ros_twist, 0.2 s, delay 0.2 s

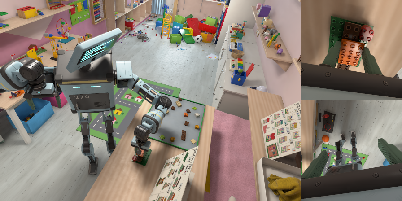R 400 -164 425, 0 0 -100, 0 -100 0, 110. L 486 308 49, -1 0 -100, -51 -86 0, 47. Base. Camera 1150 167 1081, -73 19 -65, 19 98 8

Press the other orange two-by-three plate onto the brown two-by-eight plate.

right_twist: {linear: {x: 0.000, y: 0.000, z: 0.000}, angular: {x: 0.00, y: 0.00, z: 0.00}}
right_gripper: {position: 0.110}
left_twist: {linear: {x: 0.000, y: 0.000, z: -0.028}, angular: {x: 0.00, y: 0.00, z: 0.00}}
left_gripper: {position: 0.037}
cmd_vel: {linear: {x: 0.000, y: 0.000}, angular: {z: 0.00}}
